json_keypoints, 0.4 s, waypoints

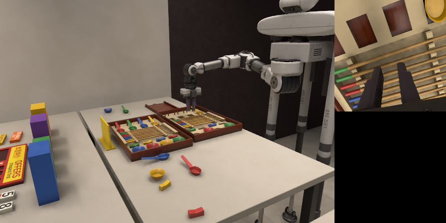R 517 -387 81, -1 0 -100, -99 10 1, 22. Base. Camera 1232 778 492, -41 -86 -30, -89 44 -4
{"arm": {"points": [518.0, -387.7, 200.8, 538.4, -389.4, 80.6, 496.4, -384.9, 80.9]}, "base": [0.0, 0.0, 0.000]}

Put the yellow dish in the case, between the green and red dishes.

{"arm": {"points": [607.4, -297.8, 200.8, 647.7, -295.0, 80.5, 565.6, -300.0, 81.0]}, "base": [-0.1, -0.2, 0.000]}
